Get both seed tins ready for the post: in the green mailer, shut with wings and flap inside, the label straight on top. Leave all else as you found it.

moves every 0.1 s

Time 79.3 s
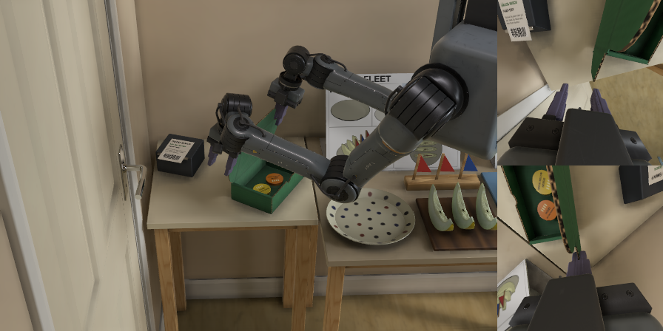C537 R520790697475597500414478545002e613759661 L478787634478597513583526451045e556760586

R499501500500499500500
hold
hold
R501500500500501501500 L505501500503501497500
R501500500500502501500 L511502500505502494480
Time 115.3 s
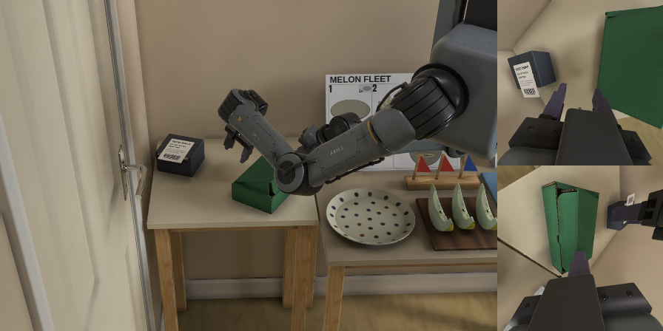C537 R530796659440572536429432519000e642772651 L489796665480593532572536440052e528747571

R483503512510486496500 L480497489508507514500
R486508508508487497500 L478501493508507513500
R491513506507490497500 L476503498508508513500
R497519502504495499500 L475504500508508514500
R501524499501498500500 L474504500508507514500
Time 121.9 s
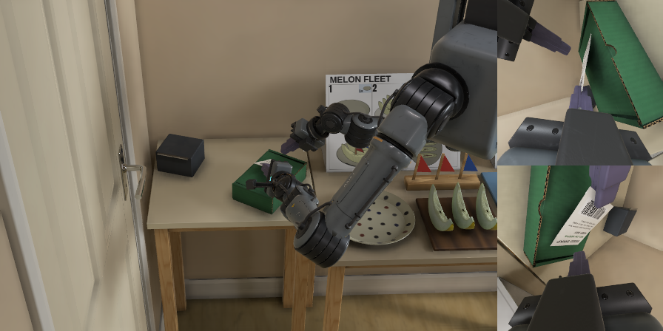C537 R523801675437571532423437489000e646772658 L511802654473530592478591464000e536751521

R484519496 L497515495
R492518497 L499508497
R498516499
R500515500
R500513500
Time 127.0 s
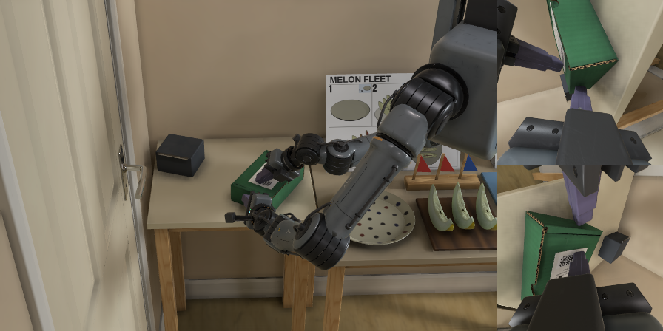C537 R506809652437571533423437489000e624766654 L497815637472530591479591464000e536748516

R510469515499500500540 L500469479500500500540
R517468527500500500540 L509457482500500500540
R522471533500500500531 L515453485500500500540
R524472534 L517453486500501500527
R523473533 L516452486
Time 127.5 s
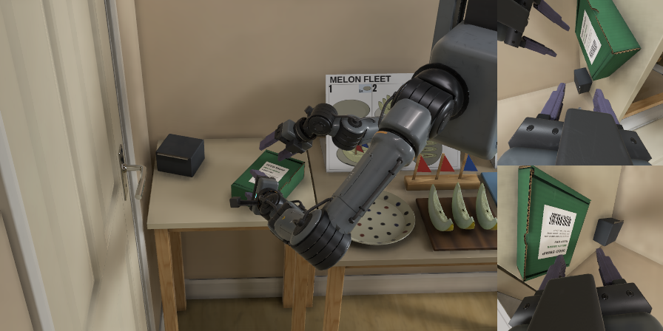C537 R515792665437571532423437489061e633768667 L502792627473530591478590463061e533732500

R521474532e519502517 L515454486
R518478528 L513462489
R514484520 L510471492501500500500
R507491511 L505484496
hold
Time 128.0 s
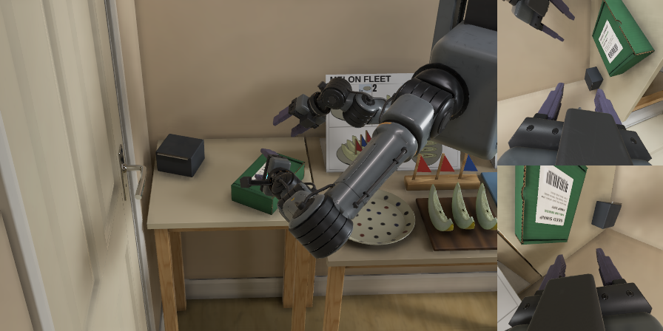C537 R524781678437571532423437489061e641768673 L508774622473530591478591464060e531716492

hold
L500500500
hold
hold
hold
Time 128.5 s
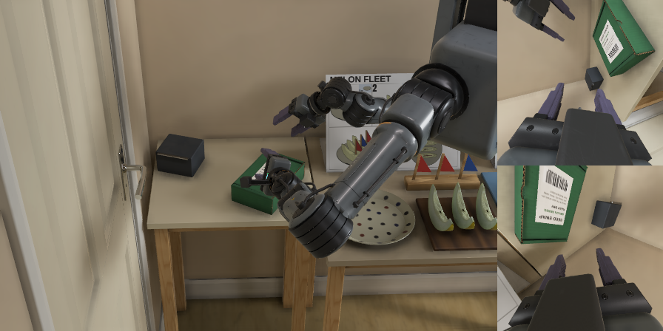C537 R524781678437571532423437489061e641768673 L508774622473530592478591464060e531716492

hold
hold
hold
hold
hold
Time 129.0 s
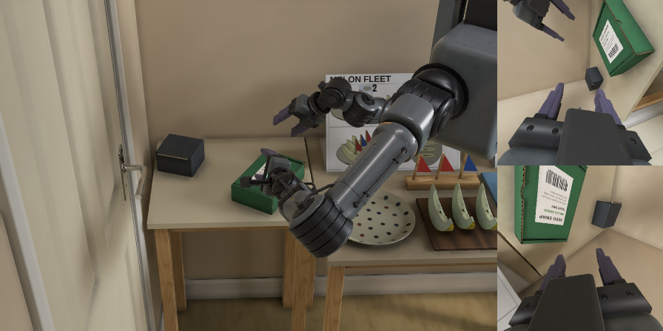C537 R524781678437571532423437489061e640768673 L508774622473530592478591464060e531716492

done
